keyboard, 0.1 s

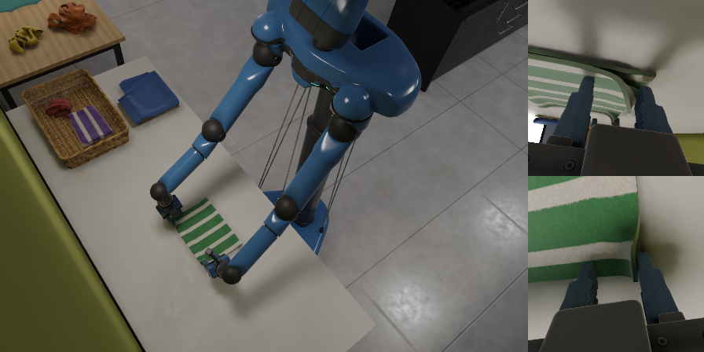R -248 1720 913, 19 98 3, -78 17 -60, 42. L -86 1721 718, -40 74 54, -79 2 -61, 43. Base. Camera 2554, 7 83 55, 100 -8 0

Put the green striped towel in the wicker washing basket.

R> a3 r1 s2 k1 j1 L> a3 r1 s2 k1 j1
